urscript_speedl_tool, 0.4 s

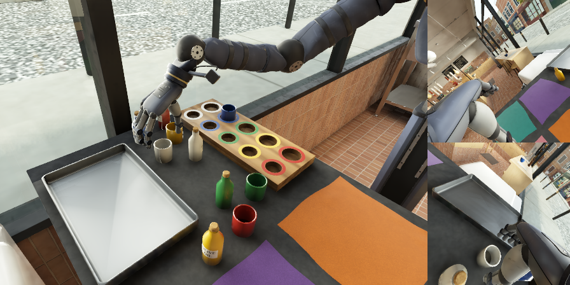R -113 402 553, 0 100 0, -74 0 -67, 79, tips 15 0 124, 21 94 126, 4 94 125, -13 95 122, -27 94 108. L 426 157 180, -37 91 -20, 79 42 44, 96, tips 15 12 123, 21 -106 124, 4 -106 125, -13 -107 122, -28 -104 102. Base. Camera 479, 3 60 80, 100 -4 0

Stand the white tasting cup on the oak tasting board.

speedl(in_tool([-0.002, 0.002, 0.057, 0.00, 0.00, 0.00]), a=5) # right
rq_move(45) # right
set_thumb([0.000, 0.000, 0.000]) # right
set_index([0.000, 0.000, 0.000]) # right
set_middle([0.000, 0.000, 0.000]) # right
set_ring([0.000, 0.000, 0.000]) # right
set_little([0.000, 0.000, 0.000]) # right
speedl(in_tool([0.000, 0.000, 0.000, 0.00, 0.00, 0.00]), a=5) # left
rq_move(0) # left
set_thumb([0.000, 0.000, 0.000]) # left
set_index([0.000, 0.000, 0.000]) # left
set_middle([0.000, 0.000, 0.000]) # left
set_ring([0.000, 0.000, 0.000]) # left
set_little([0.000, 0.000, 0.000]) # left
set_base([0.000, 0.000, 0.000])
